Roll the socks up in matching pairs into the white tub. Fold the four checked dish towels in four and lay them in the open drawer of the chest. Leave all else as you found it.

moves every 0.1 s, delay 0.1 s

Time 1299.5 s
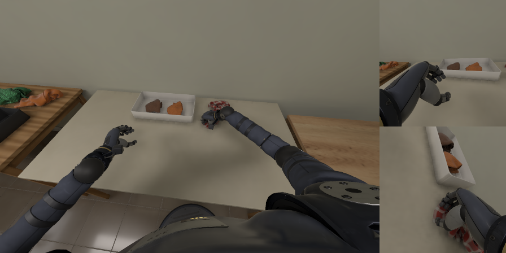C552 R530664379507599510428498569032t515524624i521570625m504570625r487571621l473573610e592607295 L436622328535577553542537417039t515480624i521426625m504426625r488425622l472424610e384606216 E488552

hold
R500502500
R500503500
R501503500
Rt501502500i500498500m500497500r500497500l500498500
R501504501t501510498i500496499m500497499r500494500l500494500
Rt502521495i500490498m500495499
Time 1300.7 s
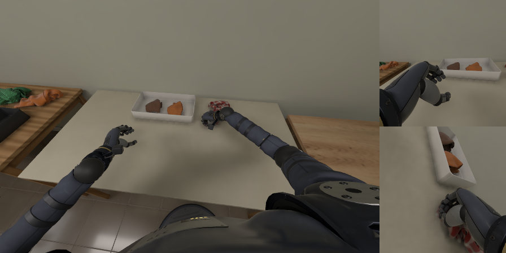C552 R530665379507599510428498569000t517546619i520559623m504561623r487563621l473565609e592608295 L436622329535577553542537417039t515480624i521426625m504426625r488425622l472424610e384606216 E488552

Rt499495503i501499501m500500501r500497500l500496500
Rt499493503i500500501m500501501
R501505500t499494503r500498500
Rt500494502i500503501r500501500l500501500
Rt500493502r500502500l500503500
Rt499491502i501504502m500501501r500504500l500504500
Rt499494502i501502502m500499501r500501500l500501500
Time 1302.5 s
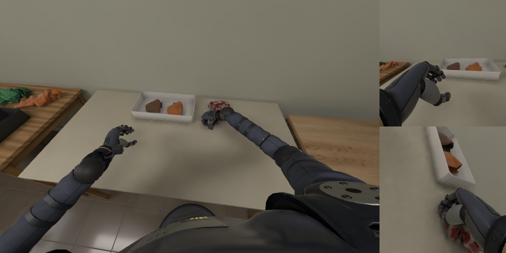C552 R530665380506599511428497569000t515547621i521558624m504556623r487555621l473557610e591608295 L436622329535577553542537417039t515480624i521426625m504426625r488425622l472424610e384606216 E488552

hold
Rm500492497
Rt505527484i499480492r500499500l500499500
hold
Rm501493497r500499500l500499500
R500500501500500500500m501494498r500498500l500498500
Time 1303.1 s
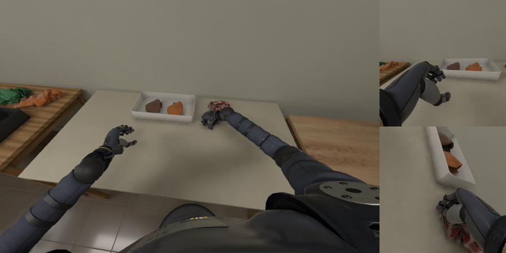C552 R530665379506599510428497569000t516559615i525550623m504553623r487553621l473556610e592608295 L436622329535577553542537417039t515480624i521426625m504426625r488425622l472424610e384606216 E488552

R500497500500500500500t503511493i496491496
R501497498t503509495i496493497
R501494497499500499500t502503499i497496498m500497499
R500488498t502497503i498498499m500499500
R499485498l499499500
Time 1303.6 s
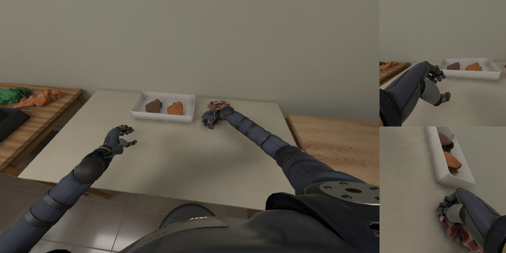C552 R530663378507599510428498569000t514562614i522549622m504551623r487551621l473554610e592607295 L436622328535577553542537417039t515480624i521426625m504426625r488425622l472424610e384606216 E488552

R500486498t503501500i498494498m501498499
R500491499t504505497i498491497m501496498r500499500
Rt504508495i498489495m501494497
Rt505511493i498487494m501493497l500499500
R500500500500501500500t505512492i498486493l501500500
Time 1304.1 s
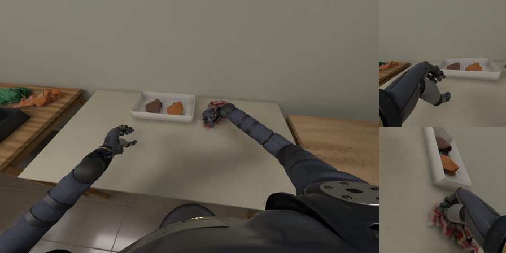C552 R530658378507599510428498569000t514562615i521549623m504551623r487551621l472553610e594606295 L436622328535577553542537417039t515480624i521426625m504426625r488425622l472424610e384606216 E488552

R502500499500504500500t503503498i500492495m500496498r500502500l500502500
R504500498500509500500t501485507i500503499m500503500r500506500l500505500
R505500497500512500500t499472511i500511502m500508502r500508500l500508500
R504500497500514501500t498471511i500512503r500507500l500505500
R505501497500517501500t498470510i502513503m499510502r500506500l500506500
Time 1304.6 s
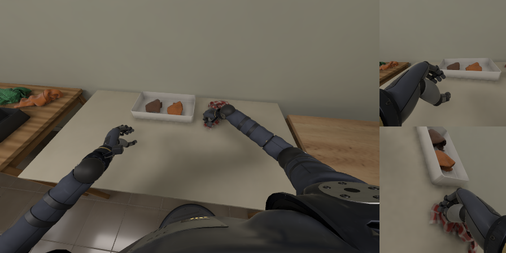C552 R531658377508599508439498579000t514560616i522551622m504553623r487557621l473558610e594608293 L436622328535577553542537417039t515480624i521426625m504426625r488425622l472424610e384606216 E488552

R505502497499519500500i502512503l500505500
R504502497499519500500t498470509
R503501498500519501500t498473507i502510503
R503502498500517501500t500491501i500502501m501501500
R502503499500515500500t501498500i499500501
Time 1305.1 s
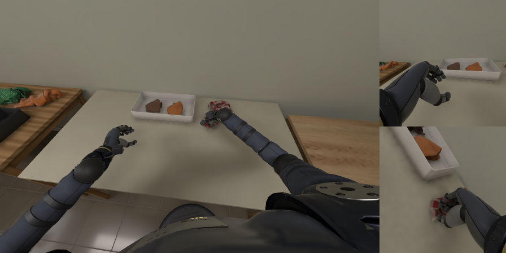C552 R534659375508600504472498596017t512530625i525563625m503562625r487561621l473564610e590614289 L436622328535577553542537417039t515480624i521426625m504426625r488425622l472424610e384606216 E488552

R501502499500513500500
R500502499500511500500t501501500i498499500
R500501500500506500500t501501500
hold
R501500500t501501500i499499500
